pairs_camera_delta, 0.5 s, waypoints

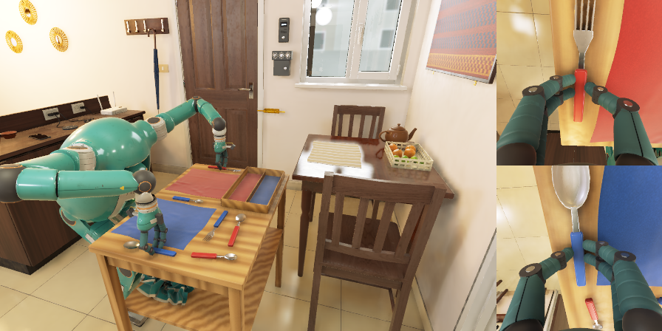R -302 264 872, 1 92 39, 31 -37 88, 13, tips 0 -17 145, 12 13 146, -12 14 146. L -146 4 1477, 2 92 39, -31 37 -87, 13, tips 0 16 145, 12 -13 146, -12 -13 146. Base. Camera 1356, -1 -92 -39

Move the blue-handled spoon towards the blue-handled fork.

R: position x=+1 y=-15 z=-2 rotation rx=+0.5 ry=-0.5 rz=-0.1 grip=-13 thumb thumb_x=+0 thumb_y=+16 thumb_z=-7 index index_x=+0 index_y=-12 index_z=-5 middle middle_x=+0 middle_y=-10 middle_z=-4 | L: position x=-1 y=-14 z=-11 rotation rx=-0.5 ry=-0.2 rz=+0.0 grip=-12 thumb thumb_x=+0 thumb_y=-15 thumb_z=-6 index index_x=+0 index_y=+13 index_z=-5 middle middle_x=+0 middle_y=+13 middle_z=-5 | base forward=+0 left=+0 turn_left=+0.0
